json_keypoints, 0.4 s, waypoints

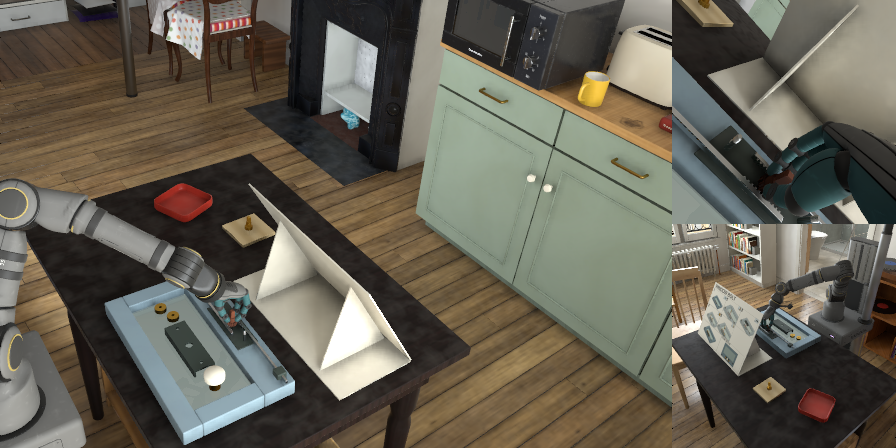R 514 -58 802, 0 0 -100, 100 0 0, 7, tips 13 29 104, 20 48 105, 5 49 105. Base. Camera 7 -1019 1851, 50 63 -59, 81 -58 8
{"arm": {"points": [514.7, -58.3, 922.3, 501.1, -58.2, 802.3, 527.8, -58.3, 802.3], "thumb": [12.9, 29.0, 104.2], "index": [20.3, 48.0, 105.1], "middle": [4.9, 48.6, 105.1]}, "base": [0.0, 0.0, 0.000]}

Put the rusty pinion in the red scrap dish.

{"arm": {"points": [503.7, -58.0, 977.7, 494.0, -57.9, 857.7, 514.0, -58.1, 857.7], "thumb": [13.7, 36.0, 102.3], "index": [20.1, 45.9, 105.3], "middle": [4.8, 44.5, 103.6]}}
